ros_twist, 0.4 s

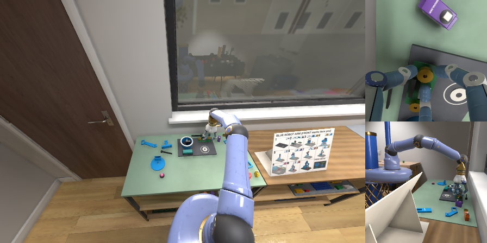R 672 -128 854, 0 0 -100, -96 28 0, 30, tips 0 -24 146, 20 12 146, -20 10 146. Base. Camera 23 144 1623, 75 -6 -66, -8 -100 0

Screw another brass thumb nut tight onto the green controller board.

twist: {linear: {x: 0.001, y: 0.001, z: -0.009}, angular: {x: 0.00, y: 0.00, z: 0.01}}
gripper: {position: 0.031}
thumb: {thumb_x: 0.000, thumb_y: 0.000, thumb_z: 0.000}
index: {index_x: 0.000, index_y: 0.000, index_z: 0.000}
middle: {middle_x: 0.001, middle_y: 0.008, middle_z: 0.001}
cmd_vel: {linear: {x: 0.000, y: 0.000}, angular: {z: 0.000}}
